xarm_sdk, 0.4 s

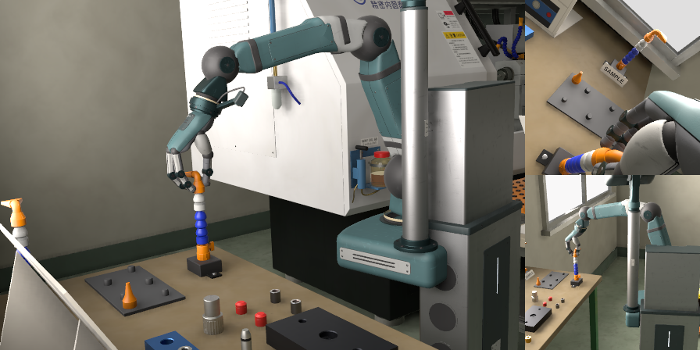R 228 503 184, -7 -18 -98, 34 92 -20, 16, tips 14 31 124, 21 62 125, 4 62 125. Base. Camera -684 1230 415, 70 -69 -19, -71 -70 -5
arm.set_servo_cartesian([228.4, 503.1, 184.1, -168.6, -0.1, 159.6])
arm.set_gripper_position(144)
arm.move_thumb(14.1, 30.7, 124.3)
arm.move_index(21.2, 62.2, 125.1)
arm.move_middle(3.7, 61.8, 125.3)
base.move(0.0, 0.0, 0.0)

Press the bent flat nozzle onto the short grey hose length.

arm.set_servo_cartesian([228.2, 502.7, 185.8, -168.5, -0.3, 159.6])
arm.set_gripper_position(460)
arm.move_thumb(15.1, 11.4, 124.2)
arm.move_index(21.4, 82.4, 125.2)
arm.move_middle(3.7, 81.0, 125.3)
